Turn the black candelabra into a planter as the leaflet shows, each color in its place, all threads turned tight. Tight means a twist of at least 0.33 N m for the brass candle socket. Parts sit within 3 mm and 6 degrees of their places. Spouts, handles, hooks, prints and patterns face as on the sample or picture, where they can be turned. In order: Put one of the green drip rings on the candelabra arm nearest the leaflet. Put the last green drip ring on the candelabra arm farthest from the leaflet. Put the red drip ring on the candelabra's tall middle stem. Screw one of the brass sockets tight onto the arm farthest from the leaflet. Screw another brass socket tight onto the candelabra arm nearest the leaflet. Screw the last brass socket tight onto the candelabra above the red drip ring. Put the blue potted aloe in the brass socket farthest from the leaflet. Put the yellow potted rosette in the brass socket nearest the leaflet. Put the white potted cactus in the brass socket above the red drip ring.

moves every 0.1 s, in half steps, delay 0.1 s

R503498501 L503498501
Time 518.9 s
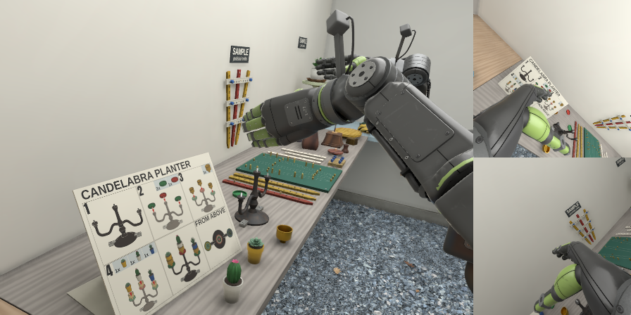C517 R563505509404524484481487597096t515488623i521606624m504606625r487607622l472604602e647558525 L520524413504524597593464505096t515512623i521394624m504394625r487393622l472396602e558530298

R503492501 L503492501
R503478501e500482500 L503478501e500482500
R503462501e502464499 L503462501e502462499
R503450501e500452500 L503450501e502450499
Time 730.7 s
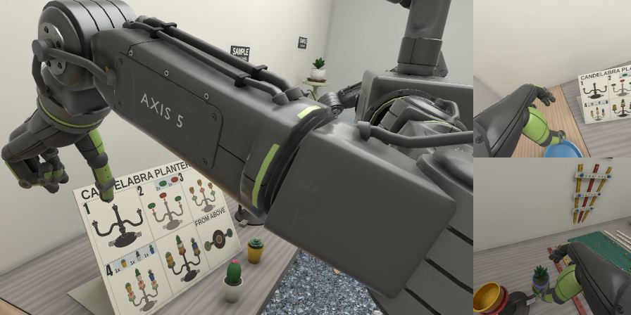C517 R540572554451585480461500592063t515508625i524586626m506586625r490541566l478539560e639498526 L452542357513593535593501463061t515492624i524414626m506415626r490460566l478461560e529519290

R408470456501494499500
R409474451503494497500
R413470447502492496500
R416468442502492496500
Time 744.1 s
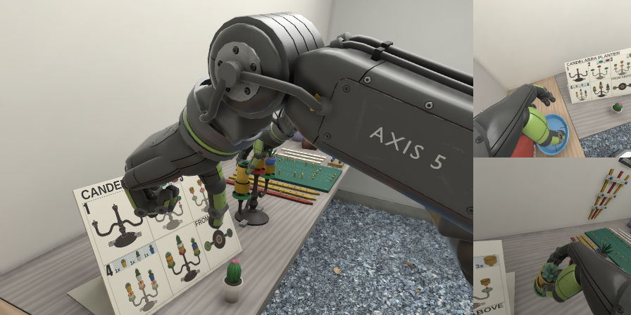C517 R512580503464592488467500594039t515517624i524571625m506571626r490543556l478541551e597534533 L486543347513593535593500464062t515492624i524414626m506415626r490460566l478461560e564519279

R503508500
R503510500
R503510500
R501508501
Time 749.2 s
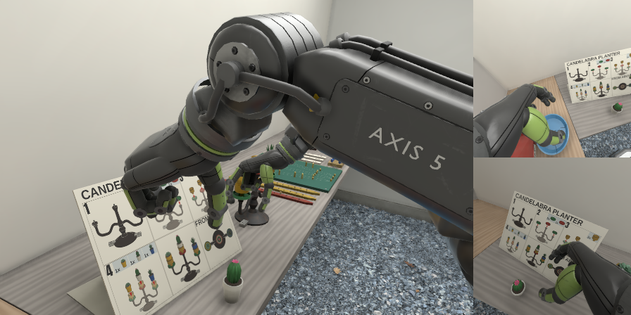C517 R511584442483592463409500541062t515508625i524585626m507585625r490540566l478539560e574541519 L486543346513593535593500464062t515492624i524414626m506415626r490460566l478461560e564518279

R498576463499474499500
R499558479499484501500
R500534492499492501500
R501512499
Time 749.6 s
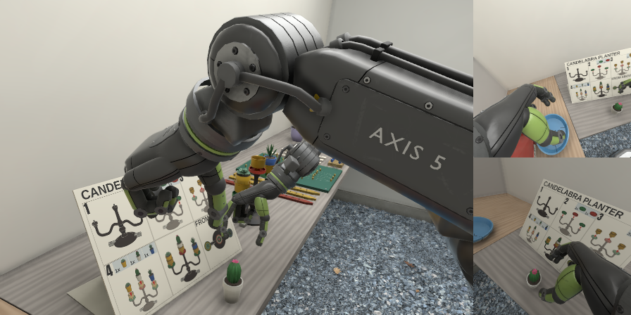C517 R510600432491591460402500522062t515508625i524585626m507585625r490540566l478539560e573549515 L486543346513593535593500464062t515492624i524414626m506415626r490460566l478461560e564518279

hold
hold
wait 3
R501496504
hold
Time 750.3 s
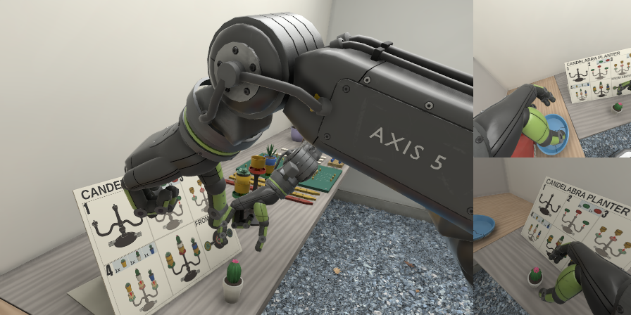C517 R510601432492591459402500521062t515508625i524585626m507585625r490540566l478539560e573550514 L486543346513593535593500464062t515492624i524414626m506415626r490460566l478461560e564518279

hold
hold
R500510497e493500496
R497524491
R495536486
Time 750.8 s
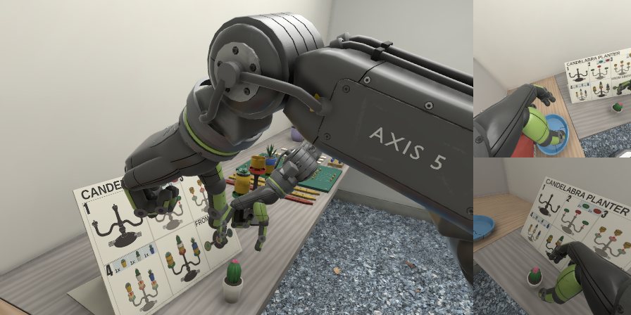C517 R509602432492591459402500521062t515508625i524585626m507585625r490540566l478539560e573550514 L486543346513593535593500464062t515492624i524414626m506415626r490460566l478461560e564519279

R495544483
R495550480
R496552479501500501500
R498546480
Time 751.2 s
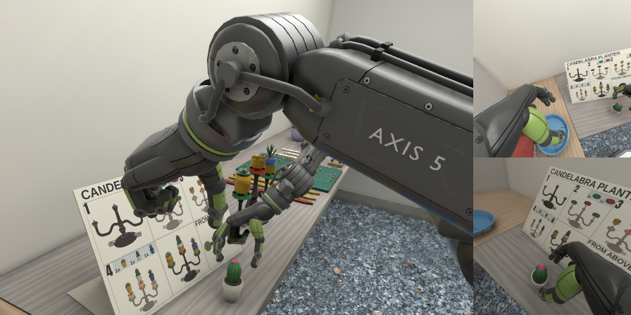C517 R508611429492591460402500521062t515508625i524585626m507585625r490540566l478539560e571556510 L486543346513593535593500464062t515492624i524414626m506415626r490460566l478461560e564519279

R499536484e493518479
R500526489
R500516492
R503508497
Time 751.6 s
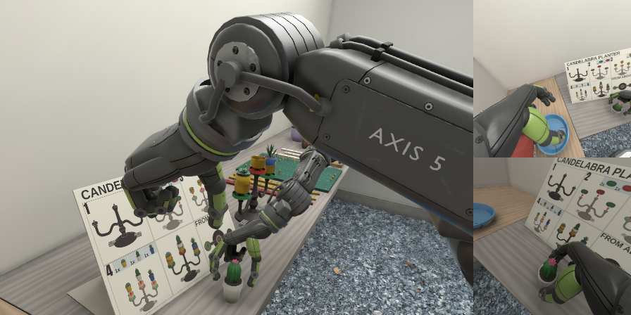C517 R507620425491591460402500521062t515508625i524585626m507585625r490540566l478539560e570561505 L486543346513593535593500464062t515492624i524414626m506415626r490460566l478461560e564519279

hold
hold
Rt500504500i500497500m500495500
R501498501
Rt500504500i500497500m500495500
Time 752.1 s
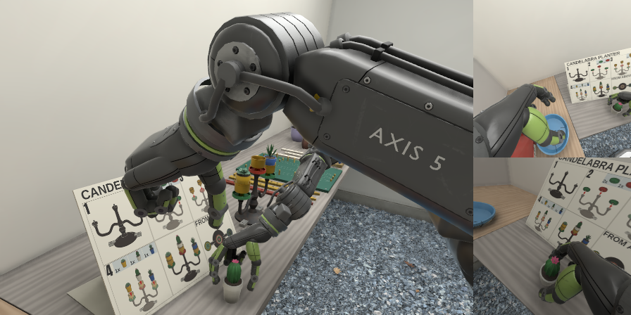C517 R507621424491591460402500521061t515508625i524585626m507585625r490540566l478539560e571561504 L486543346513593535593500464062t515492624i524414626m506415626r490460566l478461560e564519279

Rt500504500i500496500m500495500
Rt500504500i500496500m500495500
Rt500504500i500495500m500495500
Rt500504500i500494500m500495500
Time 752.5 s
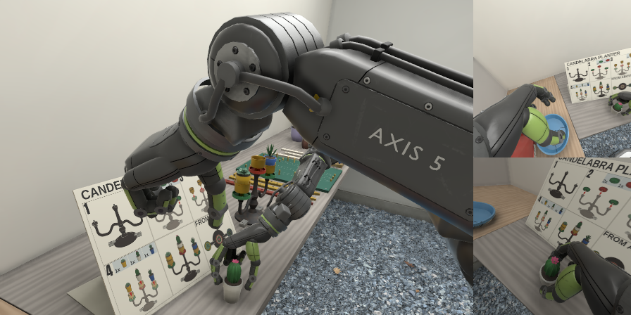C517 R507621424491591460402500521050t515514625i524580626m507578625r490540566l478539560e571561504 L486543346513593535593500464062t515492624i524414626m506415626r490460566l478461560e564519279

Rt500504500i500494500m500495500
Rt500504500i500494500m500495500
Rt500499500i500493500m499500500
Ri500493500m500501500
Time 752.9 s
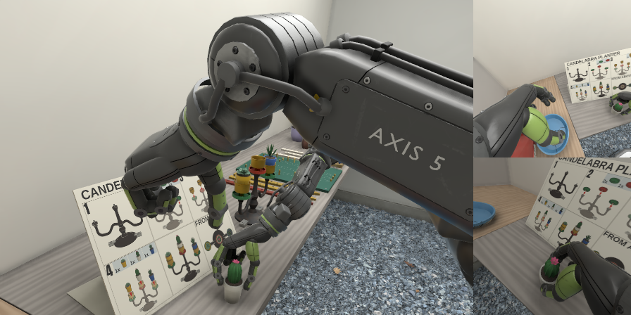C517 R507621424491591460402500521041t515516625i524573626m507573626r490540566l478539560e571561504 L486543346513593535593500464062t515492624i524414626m506415626r490460566l478461560e564519279

Rt500504499i500498499m500497499
Rt501512499i499497499m500495499r500500498l501501498
Ri499498499r500500497
Rt501509499l501500497
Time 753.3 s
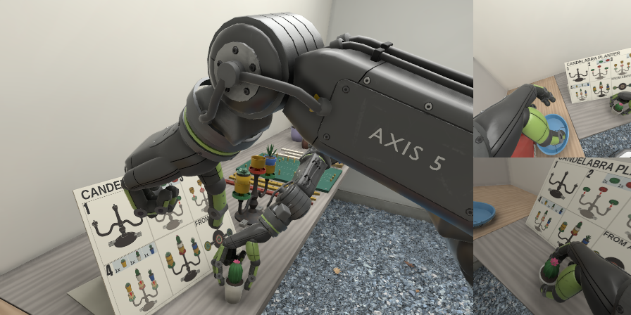C517 R507621424491591460402500521040t515516624i524571626m506572625r490540566l479539559e571561504 L486543346513593535593500464062t515492624i524414626m506415626r490460566l478461560e564519279

Rt500509499i499495499m500495499r500500497l500500497
Rt500511498r500500497
Rr500500497l501500498
Ri500494499m500494498r500500497l501501498
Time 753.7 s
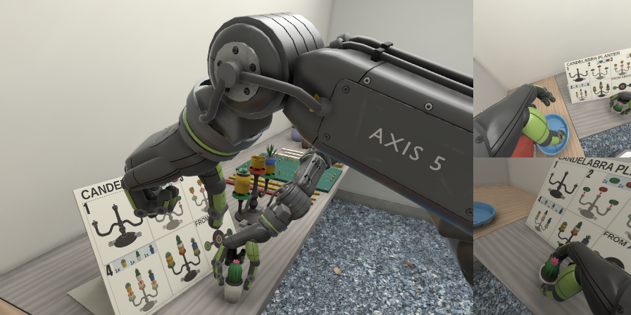C517 R507621424491591460402500521039t515517625i523572626m506572625r490540561l479540555e571561504 L486543346513593535593500464062t515492624i524414626m506415626r490460566l478461560e564519279

R503494503t501511498l501501498
R503478509t501512498r500501497l500500498
R502458517500502500500l500500498
R508442543500506500500t501513498
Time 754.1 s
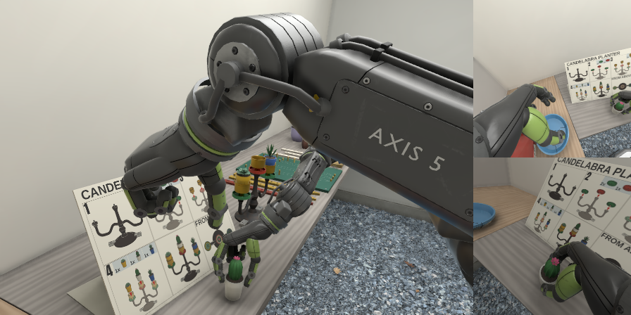C517 R507619425491591460402500521039t515517624i524571626m506572625r490540558l479540553e571561505 L486543346513593535593500464062t515492624i524414626m506415626r490460566l478461560e564519279

R513434568500510500500i499493498m500494498r499501498l500501499e523456553
R514430584500514500500t501515497m500493498e533450560
R515428585500516500500r500501499l500501499e540450559
R514430587500516500500r500502499l500501499e543448556
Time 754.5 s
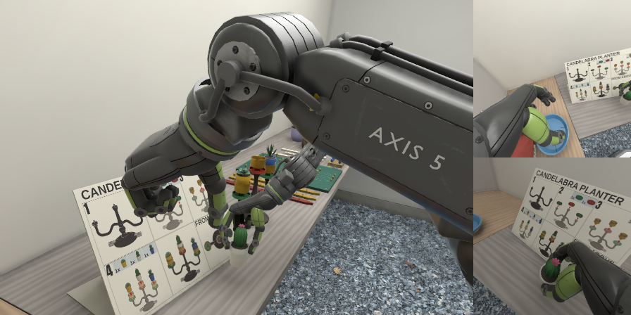C517 R509605440488591461404500529039t515518624i524571625m506572625r490541556l479541552e575552515 L486543347513593535593501464062t515492624i524414626m506415626r490460566l478461560e564519279

R514432587499516499500
R515432588499518499500
R515430588500518500500
R515430588500520500500
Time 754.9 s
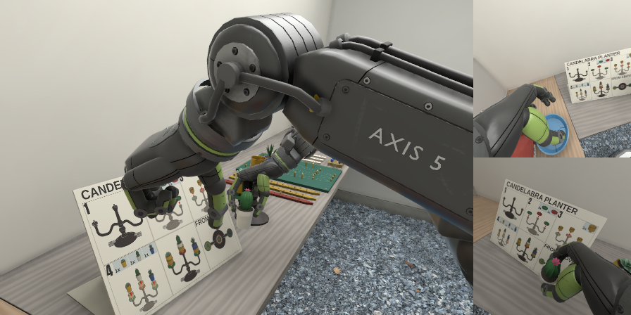C517 R512590458483591462409500541038t515518624i524571625m506572625r490543556l478542551e586542527 L486543346513593535593500464062t515492624i524414626m506415626r490460566l478461560e564519279

R515430588500520500500
R515432588500520500500e557454528
R515432588500520500500e555452522
R512430588500520500500
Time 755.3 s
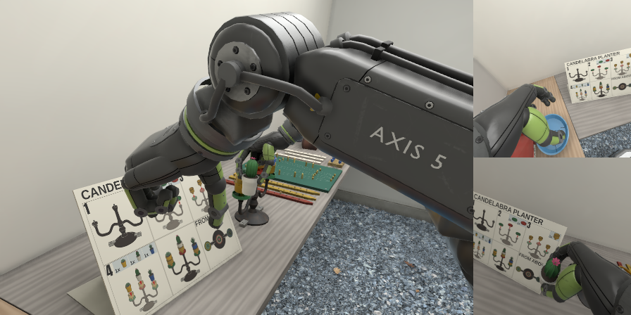C517 R515575477477591465416500554038t515518624i524571625m506572625r490543556l478542551e599532534 L486543346513593535593501464062t515492624i524414626m506415626r490460566l478461560e564518279

R515432588501518499500
R515432588501518499500
R514432589500520500500
R513436592500520500500
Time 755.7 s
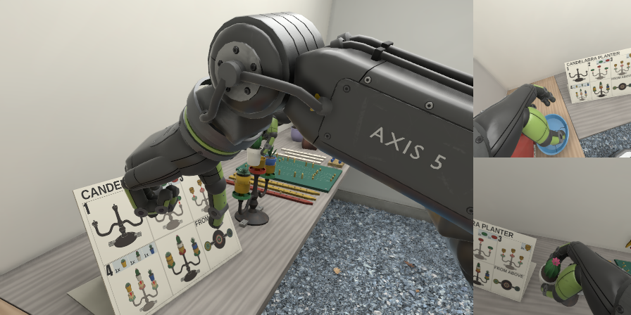C517 R517561496473591469424500566038t515518624i524571625m506572625r490543556l478542551e611525538 L486543347513593535593501464062t515492624i524414626m506415626r490460566l478461560e564519279

R516444595500518500500
R518466599500516500500t502515498
R516494601501516501500
R514536584501516501500
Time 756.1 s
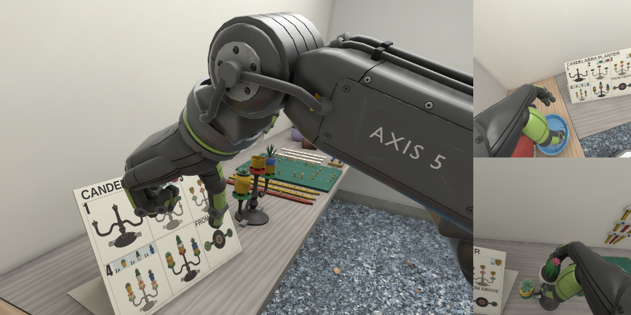C517 R521552517469591472434500575038t515518624i524571625m506572625r490543556l478542551e621521539 L486543347513593535593501464062t515492624i524414626m506415626r490460566l478461560e564519279

R511564561500514500500
R509566536500508500500
R505548517500506500500
R503524506
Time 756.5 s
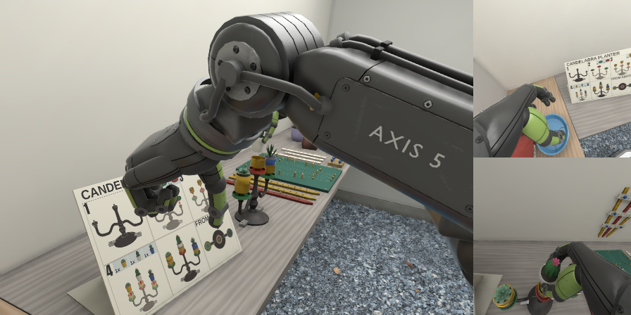C517 R522564528467591475440500580038t515518624i524571625m506572625r490543556l478542551e627523538 L486543347513593535593500464062t515492624i524414626m506415626r490460566l478461560e564519279

R503506500
hold
hold
hold
hold
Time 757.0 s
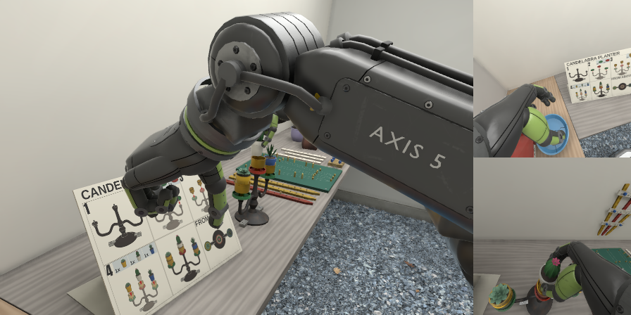C517 R522566529467591475441500581038t516518624i524571625m506572625r490543556l478542551e628523538 L486543347513593535593500464062t515492624i524414626m506415626r490460566l478461560e564519279

R501498499
hold
R503498497
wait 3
R509498497
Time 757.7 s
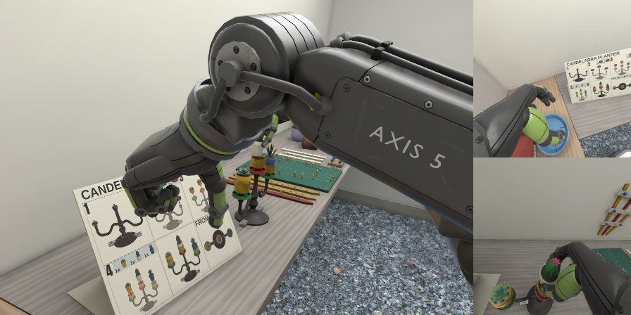C517 R522566529467591475441500581038t516518624i524571625m506572625r490543556l478542551e628523538 L486543347513593535593500464062t515492624i524414626m506415626r490460566l478461560e564519279

R514500495
R513500496501500501500
hold
hold
